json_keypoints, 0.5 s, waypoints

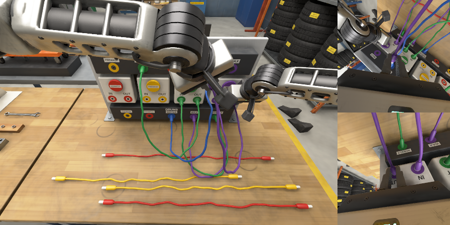R 560 -254 157, 53 -1 -85, 2 100 0, 13. L 437 -105 329, 54 -44 -72, -3 84 -54, 13. Base. Head 0 46. Camera 122 0 552, 69 0 -72, 0 -100 0
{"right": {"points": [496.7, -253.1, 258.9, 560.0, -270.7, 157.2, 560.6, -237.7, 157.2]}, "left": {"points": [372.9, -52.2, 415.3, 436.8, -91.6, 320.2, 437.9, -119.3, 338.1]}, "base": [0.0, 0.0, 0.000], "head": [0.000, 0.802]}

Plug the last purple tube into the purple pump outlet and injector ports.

{"right": {"points": [492.3, -253.6, 260.5, 555.7, -277.8, 159.0, 556.6, -232.8, 158.9]}, "left": {"points": [371.9, -52.2, 415.8, 436.6, -96.4, 324.3, 437.4, -113.2, 335.2]}, "base": [-0.1, 0.0, 0.000], "head": [-0.009, 0.792]}
